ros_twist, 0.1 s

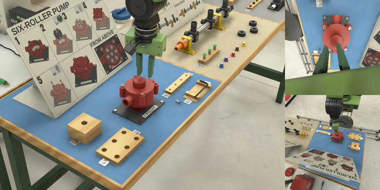R 757 55 122, 1 0 -100, 96 28 1, 23. Camera 178 902 795, 46 -66 -59, -82 -58 1

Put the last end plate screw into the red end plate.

twist: {linear: {x: -0.147, y: -0.121, z: -0.072}, angular: {x: -0.02, y: 0.02, z: 1.11}}
gripper: {position: 0.025}
